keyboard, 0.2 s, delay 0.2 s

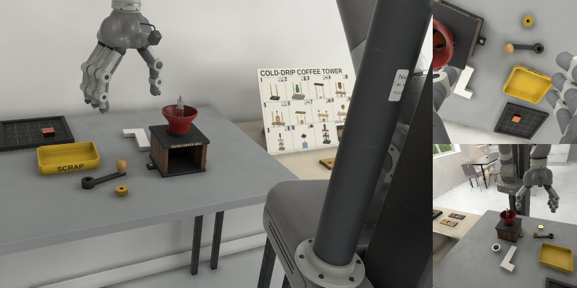R -174 274 809, 0 100 1, -70 1 -71, 130, tips 0 -78 176, 30 75 178, 0 76 178, -30 75 178. Camera 491, 4 43 90, 100 -9 0

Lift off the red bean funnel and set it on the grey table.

> d38 r5 w27
